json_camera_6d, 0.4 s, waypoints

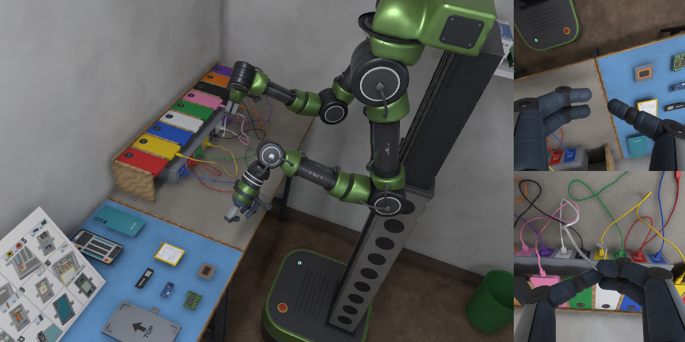R -98 -219 1469, -30 63 72, -24 68 -69, 0, tips 0 -6 131, 12 6 131, -12 5 131. L -48 142 1168, -16 71 69, -66 44 -61, 18, tips 0 18 129, 12 -17 131, -12 -17 131. Base. Camera 1063, 9 -73 -68
{"right": {"position": [-0.098, -0.219, 1.469], "rotation": [0.923, 0.381, 0.054, -0.240, 0.680, -0.693], "gripper": 0.000, "thumb": [0.000, -0.006, 0.131], "index": [0.012, 0.006, 0.131], "middle": [-0.012, 0.005, 0.131]}, "left": {"position": [-0.048, 0.142, 1.168], "rotation": [0.731, 0.556, -0.396, -0.663, 0.438, -0.607], "gripper": 0.018, "thumb": [0.000, 0.018, 0.129], "index": [0.012, -0.017, 0.131], "middle": [-0.012, -0.017, 0.131]}, "base": [0.000, 0.000, 0.000]}

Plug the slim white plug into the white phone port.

{"right": {"position": [-0.065, -0.215, 1.509], "rotation": [0.927, 0.375, 0.007, -0.265, 0.666, -0.697], "gripper": 0.000, "thumb": [0.000, -0.001, 0.127], "index": [0.012, 0.002, 0.129], "middle": [-0.012, 0.001, 0.129]}, "left": {"position": [-0.048, 0.142, 1.168], "rotation": [0.731, 0.556, -0.396, -0.663, 0.437, -0.608], "gripper": 0.018, "thumb": [0.000, 0.018, 0.129], "index": [0.012, -0.017, 0.131], "middle": [-0.012, -0.018, 0.131]}, "base": [0.000, 0.000, 0.000]}
